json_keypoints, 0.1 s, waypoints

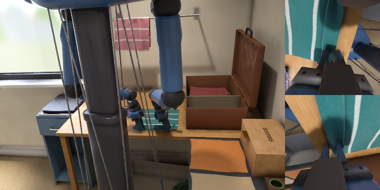R 304 -134 778, 9 -25 -97, 98 20 4, 26. L 273 23 777, 7 -18 -98, -98 -21 -3, 25. Base. Camera -895 -507 1516, 85 37 -38, 37 -93 -8
{"right": {"points": [293.8, -104.0, 894.0, 281.9, -138.4, 777.4, 326.7, -129.0, 779.0]}, "left": {"points": [264.5, 45.0, 895.1, 251.0, 18.4, 776.7, 295.2, 27.8, 778.2]}, "base": [0.0, 0.0, 0.000]}

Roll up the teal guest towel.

{"right": {"points": [296.1, -103.0, 892.5, 284.9, -137.6, 776.4, 324.5, -129.3, 777.2]}, "left": {"points": [265.8, 45.2, 894.4, 253.7, 18.9, 776.2, 292.2, 27.2, 777.0]}, "base": [-0.3, 0.0, 0.000]}
